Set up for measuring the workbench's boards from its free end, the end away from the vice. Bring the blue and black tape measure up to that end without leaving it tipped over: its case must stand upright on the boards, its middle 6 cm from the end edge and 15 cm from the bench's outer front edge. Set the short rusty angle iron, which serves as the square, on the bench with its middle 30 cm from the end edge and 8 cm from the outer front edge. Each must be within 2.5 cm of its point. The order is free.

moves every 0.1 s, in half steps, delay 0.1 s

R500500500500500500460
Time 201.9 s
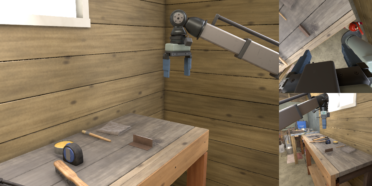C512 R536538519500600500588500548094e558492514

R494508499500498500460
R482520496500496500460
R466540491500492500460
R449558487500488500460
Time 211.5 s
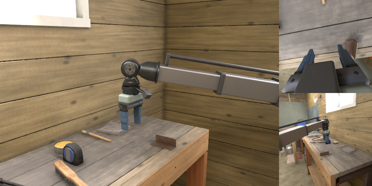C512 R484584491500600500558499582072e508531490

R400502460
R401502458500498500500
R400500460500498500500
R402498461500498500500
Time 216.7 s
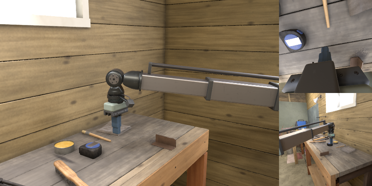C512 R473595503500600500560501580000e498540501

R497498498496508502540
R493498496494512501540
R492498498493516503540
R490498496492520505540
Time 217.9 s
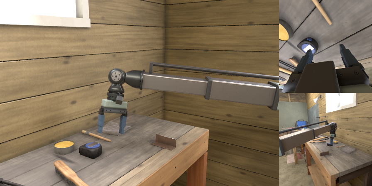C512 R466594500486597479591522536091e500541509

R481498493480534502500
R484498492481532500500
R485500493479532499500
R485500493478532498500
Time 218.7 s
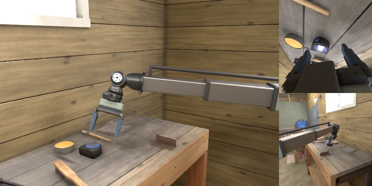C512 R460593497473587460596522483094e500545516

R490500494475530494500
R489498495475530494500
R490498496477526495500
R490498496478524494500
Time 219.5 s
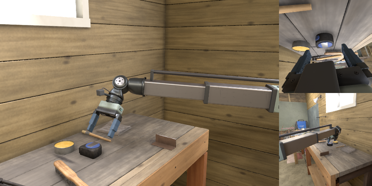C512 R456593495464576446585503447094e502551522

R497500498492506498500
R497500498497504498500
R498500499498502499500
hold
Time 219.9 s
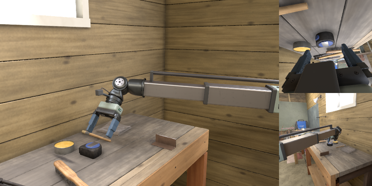C512 R456593495463574445583500444094e502551522

hold
R497514493
R490528486
R483542478
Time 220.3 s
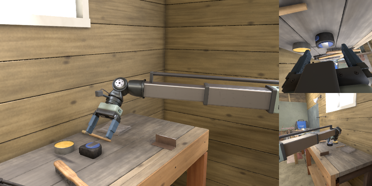C512 R455596493463574444583500444094e501554521

R481546474
R482546475
R485536479
R487524483
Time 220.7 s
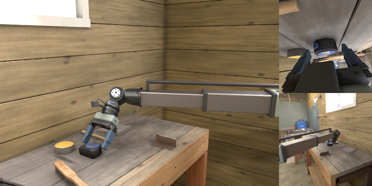C512 R451605488463574444583500444094e497562517

R491518488
R497510493
R499504497
hold
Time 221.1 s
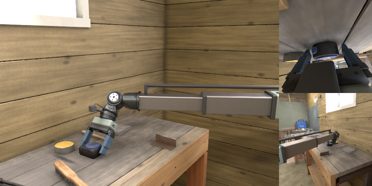C512 R450607486463574444583500444094e496564515

hold
R500500500500500500460
R500500500500500500460
R500500500500500500460
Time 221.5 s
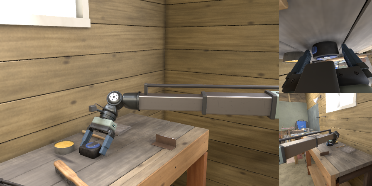C512 R450607486463574444583500444094e496564515

hold
R500500500500500500460
R500500500500500500460
R500500500500500500460
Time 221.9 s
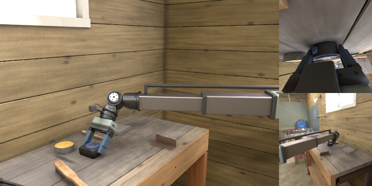C512 R450607486463574444583500444076e496564515

R500500500500500500490
R500494500500500500490
R500486500500500500490
R502472501
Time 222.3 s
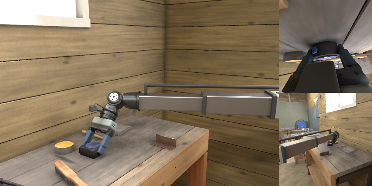C512 R450606486463574445583500444076e496563515

R503458502
R509448508
R518448516
R533460527504500498500
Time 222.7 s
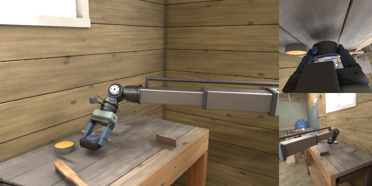C512 R452596488463575445583500444076e498555517

R548476537508500495500
R557488545511500493500
R561498547515500488500
R561502549519500484500
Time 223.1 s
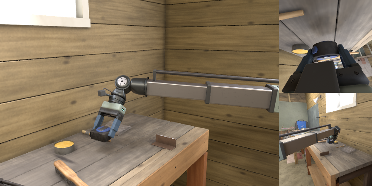C512 R463593497467581451583500444076e507549521

R563504550523500481500
R565502552526500481500
R566502553530500478500
R565502552531502477500
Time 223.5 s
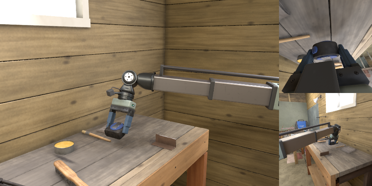C512 R476594508479592467583499444076e513544522

R564502553532502475500
R565502554532500475500
R564500553531500477500
R565498554533500478500
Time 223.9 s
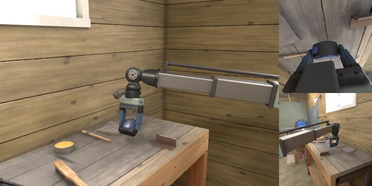C512 R490595520495599489582498443076e517541521

R565498554533500478500
R565498552533500478500
R565498552531500477500
R566498553532500475500
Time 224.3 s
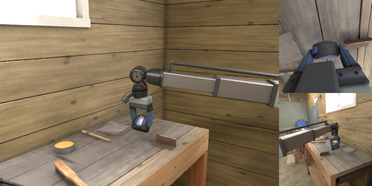C512 R503594531511599513582499442076e522541520

R564496553531500477500
R564496553533500478500
R564494553533500478500
R565494552533500478500
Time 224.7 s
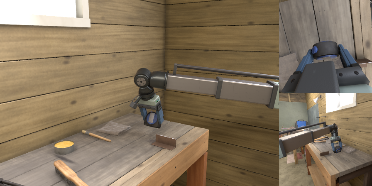C512 R516594542526590534581499442076e526544519

R566494553533500478500
R563496550530500478500
R561494549526500481500
R561496549521500485500
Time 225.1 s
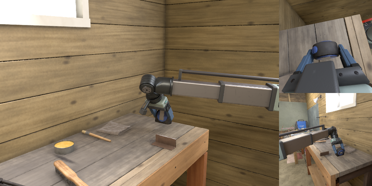C512 R530593554538576552581500442076e532551519

R562498548517500487500
R554506542512500491500
R545518534509500494500
R530528523505500496500
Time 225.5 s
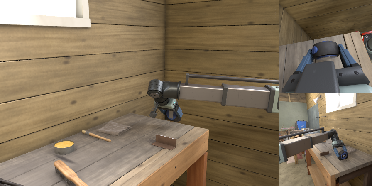C512 R541594563543568560581500442076e541556523

R518532513
R507530507
R502522504
R500512500
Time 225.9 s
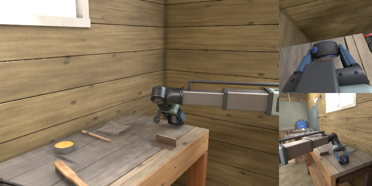C512 R544600565544567560581500442076e543562525

hold
hold
hold
R500500500
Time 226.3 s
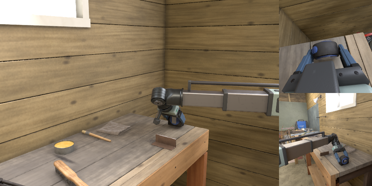C512 R543601565543567560581500442076e543563525

R500504500
R500506500
R500506500
R500506500
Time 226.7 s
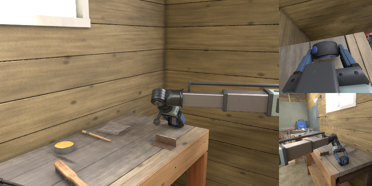C512 R543602565544567560581500442076e543564525

R500506500
R500506500
R500506500
R500500500
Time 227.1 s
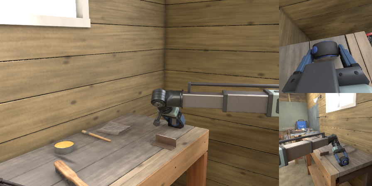C512 R544603565543567560581500441076e543564525

R500500500500500500500
hold
hold
hold
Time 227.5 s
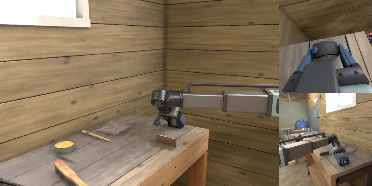C512 R544603565543567560581500441076e543564525

hold
R500500500500500500519
hold
hold
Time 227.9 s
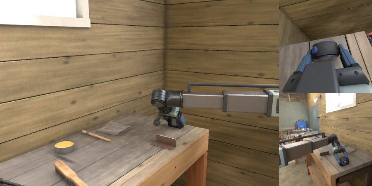C512 R544603565543567560581500441079e543564525

hold
hold
hold
R498498499
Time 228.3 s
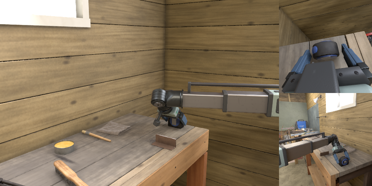C512 R544603565543567560581500441094e543564525

R491486488
R482470475
R473444464
R469418459
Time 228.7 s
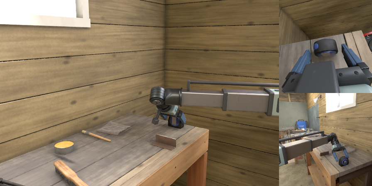C512 R540597560543567560581500441094e540559521

R476406466
R489410484
R498430496
R500450500
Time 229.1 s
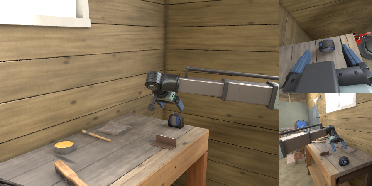C512 R537579556543567560581500442094e537543517

R500474500
hold
hold
hold
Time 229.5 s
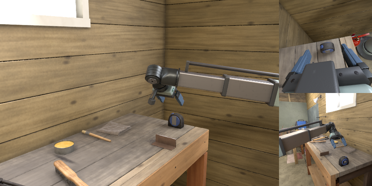C512 R537575556543567560581500441094e537540517

hold
hold
hold
hold
